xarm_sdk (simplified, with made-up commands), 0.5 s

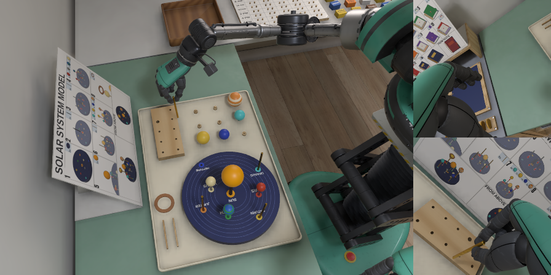R 610 -379 144, 1 0 -100, 100 4 1, 0, tips 14 38 124, 16 54 126, 6 44 68, -10 41 61, -21 40 56. L 404 252 320, 0 0 -100, -100 -1 0, 96, tips 15 12 123, 21 -106 124, 4 -106 125, -12 -107 122, -28 -104 102. Base. Camera 717 257 911, -17 -52 -84, -94 34 -2
right.set_servo_cartesian([609.7, -378.6, 144.5, 179.6, -0.1, 92.5])
right.set_gripper_position(0)
right.move_thumb(14.5, 37.6, 124.5)
right.move_index(16.2, 54.2, 126.2)
right.move_middle(6.1, 43.7, 68.3)
right.move_ring(-9.7, 41.0, 60.9)
right.move_little(-21.3, 39.9, 55.5)
left.set_servo_cartesian([403.7, 251.5, 320.0, -180.0, -0.3, -89.4])
left.set_gripper_position(850)
left.move_thumb(15.1, 12.0, 123.1)
left.move_index(21.1, -105.7, 124.2)
left.move_middle(4.0, -106.2, 125.3)
left.move_ring(-12.5, -106.9, 121.5)
left.move_little(-28.1, -104.4, 102.2)
base.move(0.0, 0.0, 0.0)

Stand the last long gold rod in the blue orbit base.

right.set_servo_cartesian([593.7, -251.3, 143.5, 178.7, -0.5, 98.0])
right.move_thumb(16.5, 43.6, 123.5)
right.move_index(17.1, 47.5, 124.1)
right.move_middle(6.1, 43.6, 68.1)
right.move_ring(-9.8, 41.1, 60.6)
right.move_little(-21.3, 39.9, 54.5)
left.set_servo_cartesian([403.9, 251.6, 320.0, -179.9, -0.3, -89.4])
